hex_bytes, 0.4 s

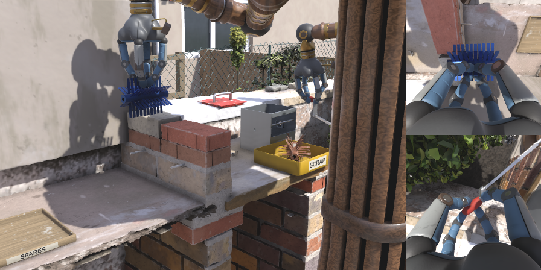R 472 330 1858, 16 99 5, -98 16 -15, 16, tips 0 -20 178, 39 -1 178, 0 16 179, -37 0 178. L -165 159 1203, 0 100 0, -5 0 -100, 4, tips 0 15 177, 12 2 178, 0 -9 178, -9 1 178. Base. Camera 488, 0 25 97, 100 1 0

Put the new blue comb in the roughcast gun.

7FF7F0808800800800FDC800800800800800800800800800800800800B3445C7FD800800800FFF8008078008008008008018107F1800800800800800800
